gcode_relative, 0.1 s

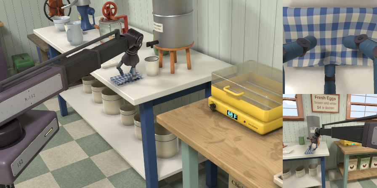R 228 862 37, -29 29 -91, 93 29 -21, 44, tips 0 -30 147, 26 15 147, -26 15 147. Camera 835 -933 785, -26 87 -42, 96 26 -8

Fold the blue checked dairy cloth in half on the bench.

G91 G1 X-0.3 Y-0.8 Z5.9 A1.8 B2.2 C0.1 S67.5
M100 (thumb) 0.0 -5.3 -0.1
M100 (index) 5.3 3.1 0.0
M100 (middle) -5.3 3.2 -0.1
